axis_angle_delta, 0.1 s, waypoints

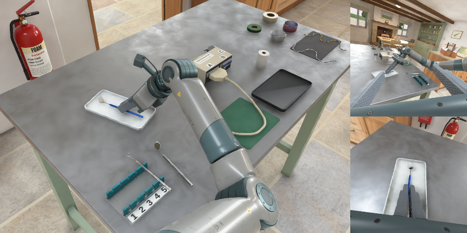R 706 -263 22, 37 60 -71, 85 -52 0, 4. L 504 117 269, 16 -98 -11, -91 -19 37, 128. Camera 17 -349 634, 72 -7 -69, -9 -100 2

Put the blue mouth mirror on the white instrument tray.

right position: 0.0 0.0 0.1; rotation: 0.70 0.31 -0.64 0.8; gripper: 2.4
left position: 0.0 0.0 0.0
